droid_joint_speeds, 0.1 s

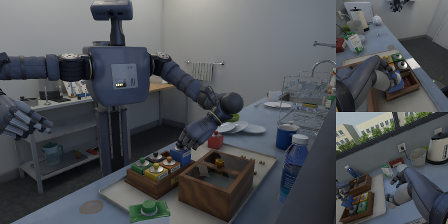R joints 75 97 -79 108 133 -32 17, 498 -372 248, 17 80 -57, 98 -21 0, 18, tips 15 24 124, 15 70 126, 6 43 74, -10 40 66, -21 39 60. L joints 59 17 -47 64 97 -91 -25, 530 30 117, -56 -16 -81, -27 96 0, 5, tips 16 -33 124, 17 -60 125, 6 -45 63, -10 -43 56, -22 -42 51. Torso joints 665. Base. Camera 1123 -412 431, -81 53 -26, 54 84 0

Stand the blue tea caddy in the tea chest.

[0.00, 0.00, 0.00, 0.00, 0.00, 0.00, 0.00, 0.82, 0.000, 0.000, 0.000, 0.000, 0.000, 0.000, 0.000, 0.000, 0.000, 0.000, 0.000, 0.000, 0.000, 0.000, 0.000, -0.02, -0.01, -0.01, -0.03, -0.01, 0.02, -0.04, 1.00, 0.000, 0.000, 0.000, 0.000, 0.000, 0.000, 0.000, 0.000, 0.000, 0.000, 0.000, 0.000, 0.000, 0.000, 0.000, 0.000, 0.000, 0.000, 0.00]
